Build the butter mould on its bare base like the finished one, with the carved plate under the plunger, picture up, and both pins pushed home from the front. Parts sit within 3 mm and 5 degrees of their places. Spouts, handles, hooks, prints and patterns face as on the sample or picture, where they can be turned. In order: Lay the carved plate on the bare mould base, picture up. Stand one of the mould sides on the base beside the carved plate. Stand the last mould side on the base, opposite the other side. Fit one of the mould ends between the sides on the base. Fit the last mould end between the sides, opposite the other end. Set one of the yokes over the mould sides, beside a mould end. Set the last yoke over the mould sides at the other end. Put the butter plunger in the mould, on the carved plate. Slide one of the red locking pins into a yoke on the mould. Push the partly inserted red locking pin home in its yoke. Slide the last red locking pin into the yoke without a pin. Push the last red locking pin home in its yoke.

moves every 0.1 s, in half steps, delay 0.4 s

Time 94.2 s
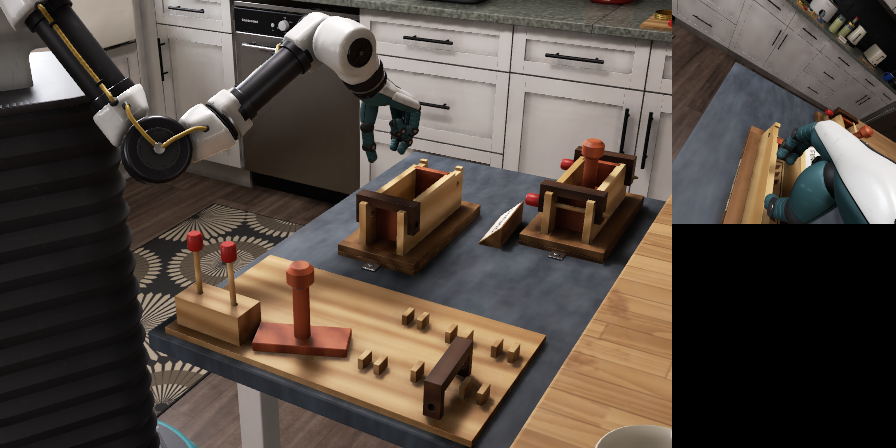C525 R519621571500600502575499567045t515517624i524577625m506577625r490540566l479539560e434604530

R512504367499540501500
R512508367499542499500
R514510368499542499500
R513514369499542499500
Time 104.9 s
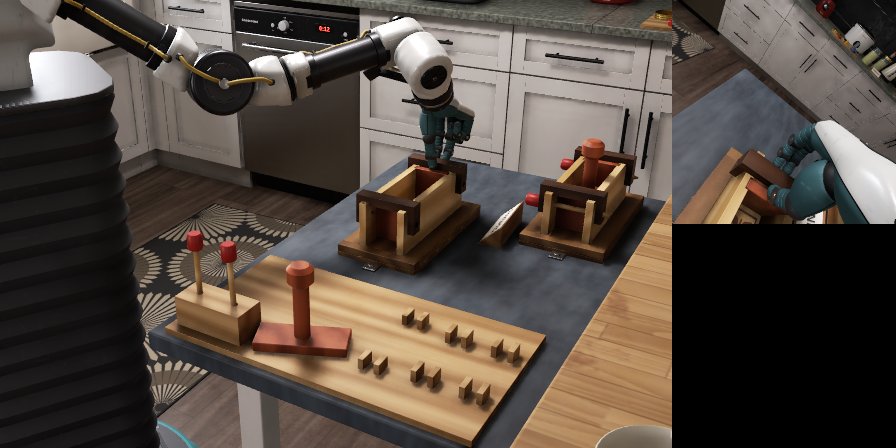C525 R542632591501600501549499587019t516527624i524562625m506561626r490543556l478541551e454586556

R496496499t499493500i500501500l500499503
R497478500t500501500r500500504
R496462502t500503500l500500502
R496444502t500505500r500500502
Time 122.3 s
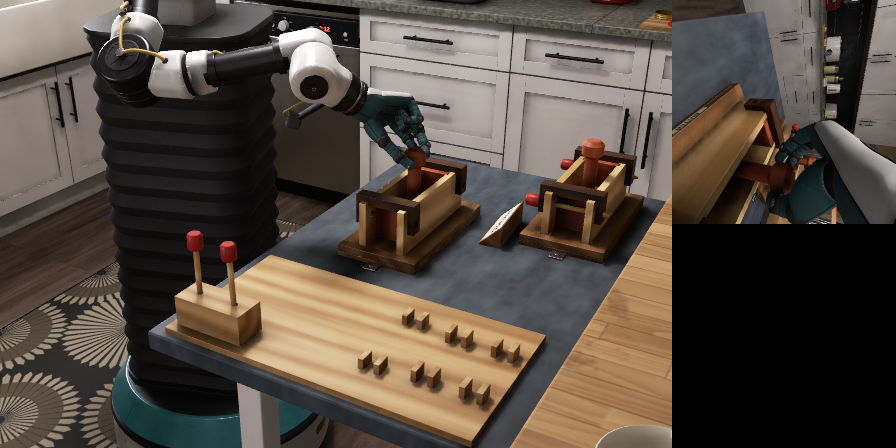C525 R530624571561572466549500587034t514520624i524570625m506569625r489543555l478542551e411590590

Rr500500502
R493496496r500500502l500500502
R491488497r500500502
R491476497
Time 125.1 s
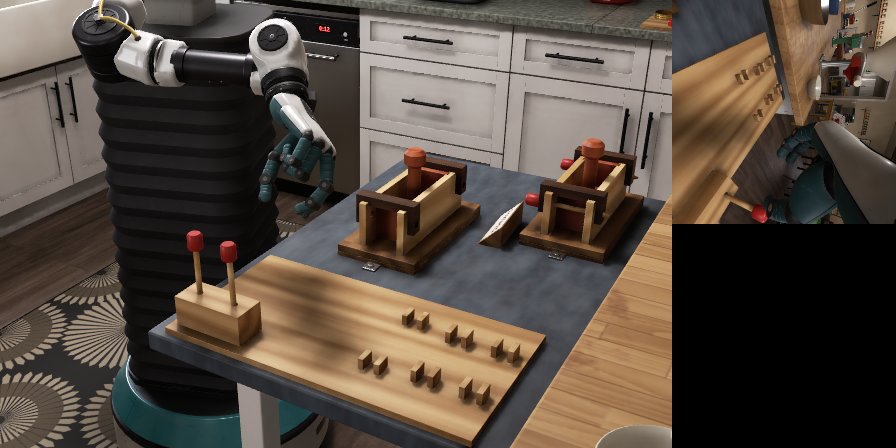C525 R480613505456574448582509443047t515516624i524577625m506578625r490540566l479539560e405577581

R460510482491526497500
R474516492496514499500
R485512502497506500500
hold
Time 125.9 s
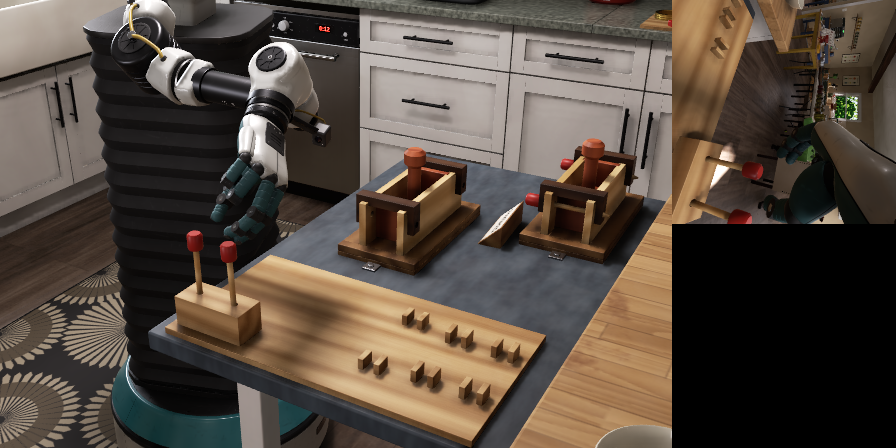C525 R465614491438571467547500412047t515516624i524577625m506578625r490540566l479539560e419582584

R487500505t500505500i500496500m500495500
R487506505
R489520506i500496500m500495500
R489530506t500503500i500496500m500495500
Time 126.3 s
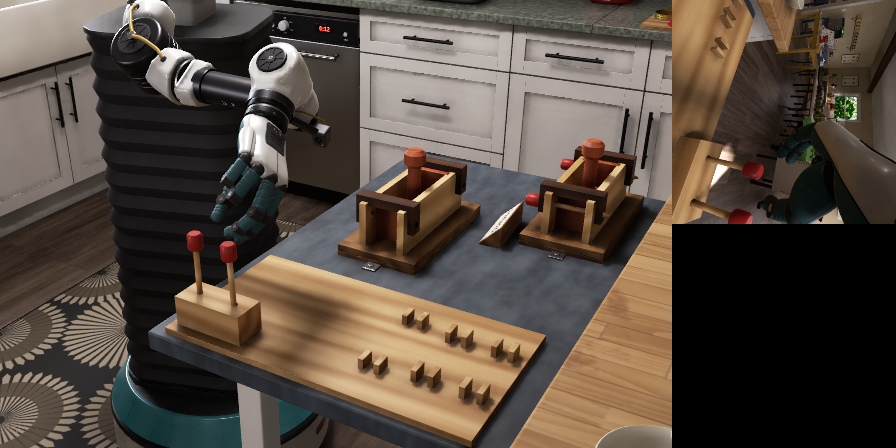C525 R464614491438571466547500412047t515516624i524577625m506578625r490540566l479539560e419582584

R489536506t500503500m500495500
R489534506t499503500i500497500m500495500
R489526506t499503500i500496500m500495500
R489514506t500503500m500495500
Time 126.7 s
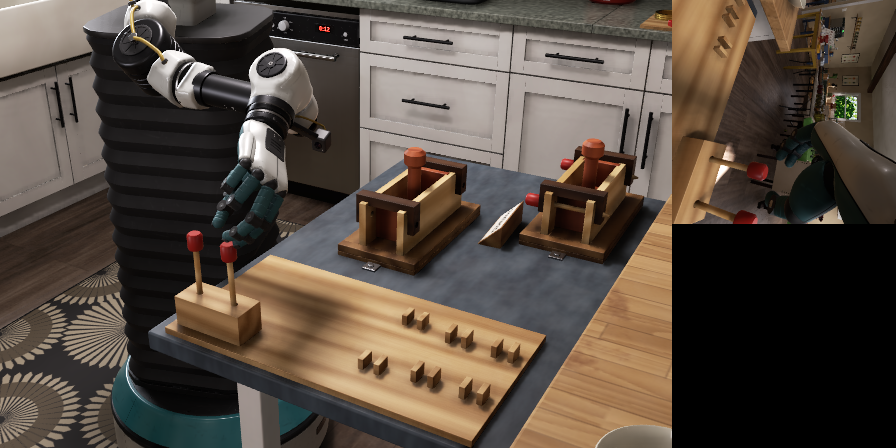C525 R464617491438571467547500412038t516520624i524573625m506573625r490540566l479539560e420583585

Rt500504500i500497500m500495500
Rt500504500i500497500m500495500
Rt500504500i500497500m500495500
Rt500504500i500497500m500495500
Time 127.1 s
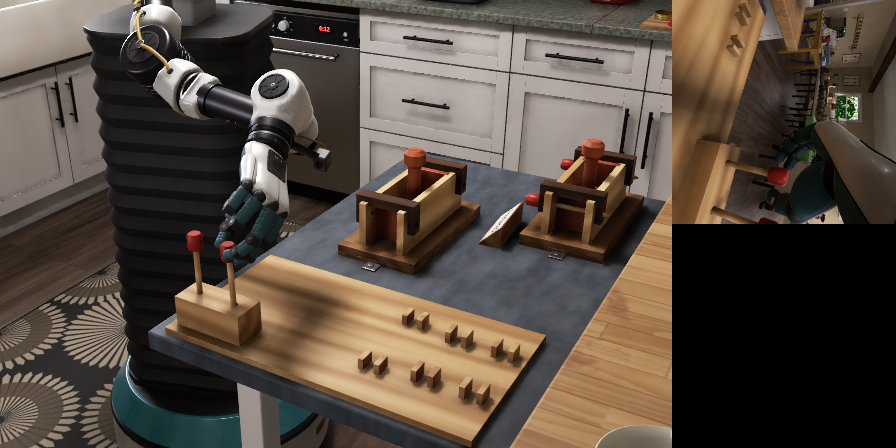C525 R464624491437571467547500412029t515523624i524568625m506566625r490540566l479539560e422586587

Rt500504500i500497500m500495500
Rt500504501i500497501m500495500
Rt500504500i500496500m500494499
Rt500499500i500495500m500499499
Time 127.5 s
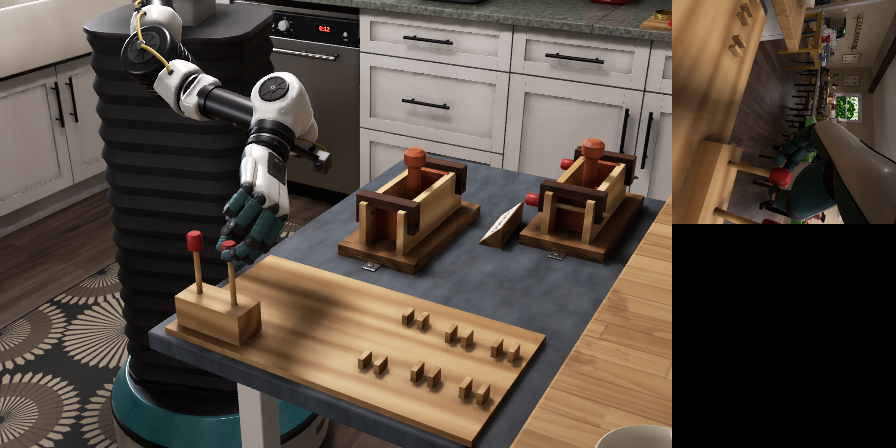C525 R464624491438571466547500412020t515528624i524565625m506560625r490540566l479539560e422586587

Rt500505499i500498500m500498499
Rt501512497i499497499m500496498r500501498l500500498
Rt502518495i499495498m499494497r500500497
Ri499493497m499493497l501500497
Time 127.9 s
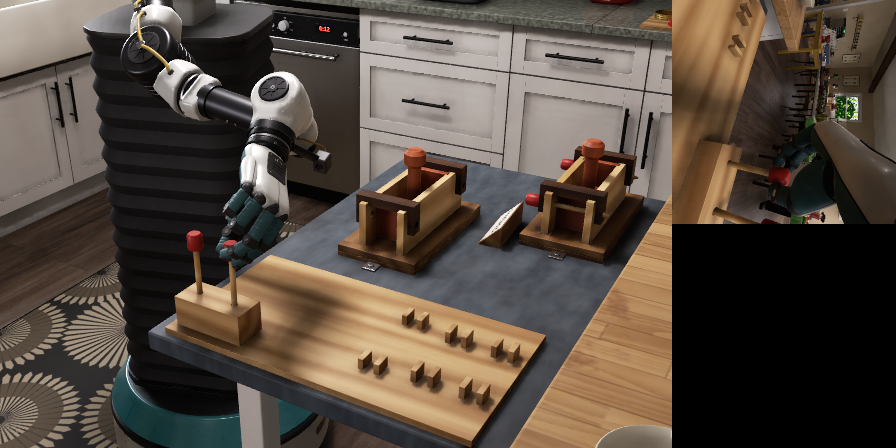C525 R464624491438571466547500412014t515530625i524562626m506556626r490540566l479539560e422586587

Ri499491497m499493497r500500497
Rt501512496i498489497r500500497l501501498
Rm500496498l501500498
Rr500500497l500500498
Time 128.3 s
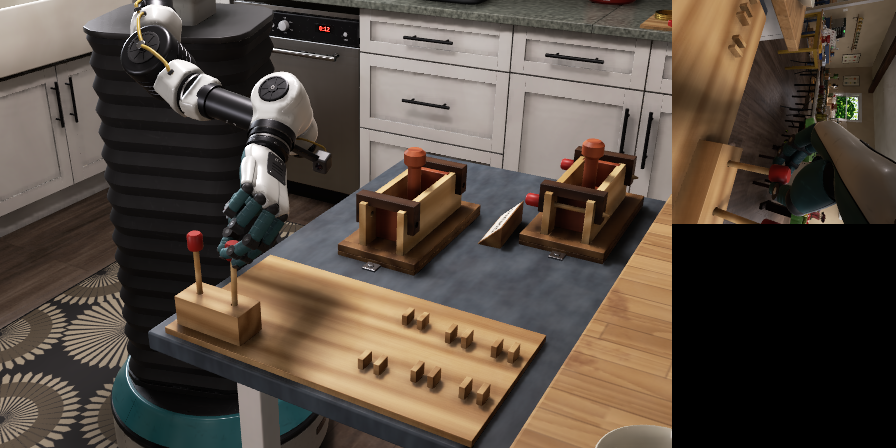C525 R464624491438571466547500412010t515534624i524563626m506554625r490540564l478539558e422586587

hold
Rt501513496r500501497l500500498
hold
Rr500501498l500501498
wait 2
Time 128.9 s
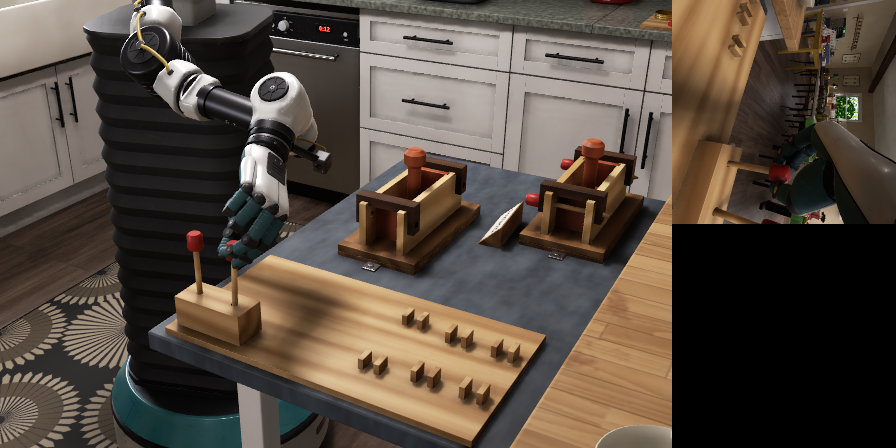C525 R464624491438571466547500412009t515534624i524562626m506552624r490540560l479540554e422586587

Ri498489496m500497499r500501499l500501499
hold
hold
Rr500501499
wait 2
Rt500506498i499495498m500498499
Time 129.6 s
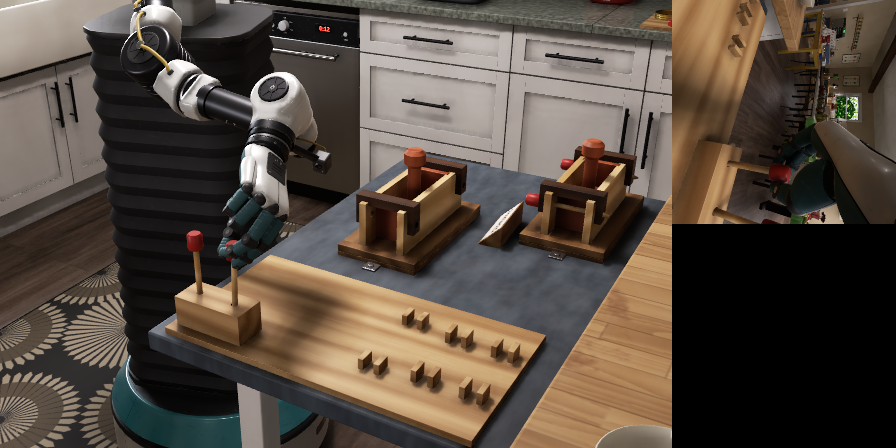C525 R464624491438571466547500412009t515534624i524562626m506553625r490542557l478541552e422586587

Rt501500500i500499500m500499500
Rt500498500i500502500m500502500
Rt500496500i500504500m500505500
Rt500490500i500510500m500516500r500499502l500499501
Rt500485500i499516499m500521499r500497503l500499504
Rt500489500i500510500m500519500r500498506l500499503
Ri500503500m500510500r500499504l501499506
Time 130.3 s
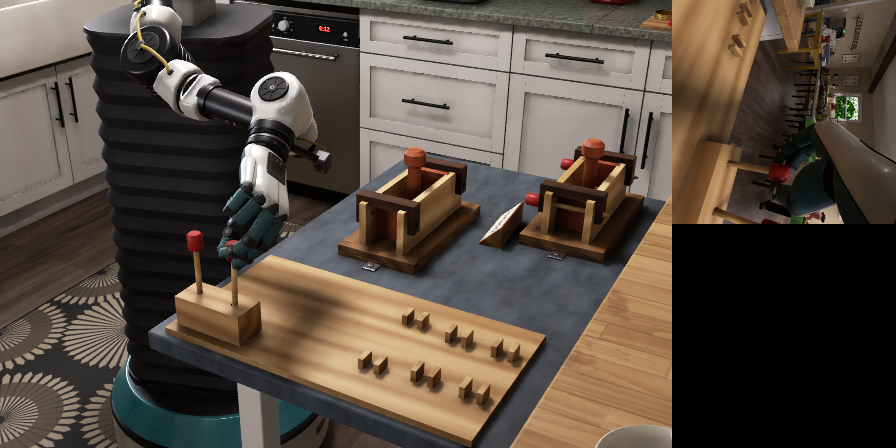C525 R464624491438571466547500412012t515532624i524564626m506554625r490542556l478541551e422586587

Rm500503501r500500503l501499504
Rr500500502l501499504
Rm500499500r500500502
Rr500500502
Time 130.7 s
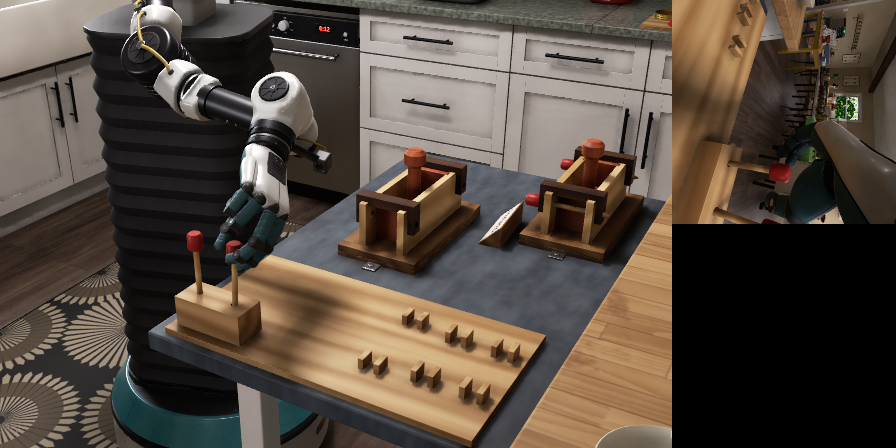C525 R465624491438571466547500412043t515519624i524578625m506575625r490540561l478540554e422586587

R489492506r500500502l500500501
R489484506r500500502
R489468506
R487450505
R486444503
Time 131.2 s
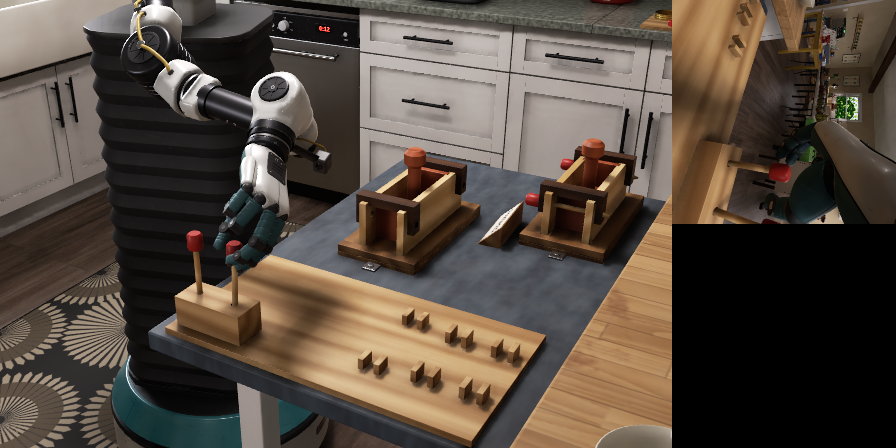C525 R464624491438571466547500412043t515518624i524576626m506576625r490540564l479539559e422586587

R485456505
R486474506
hold
hold
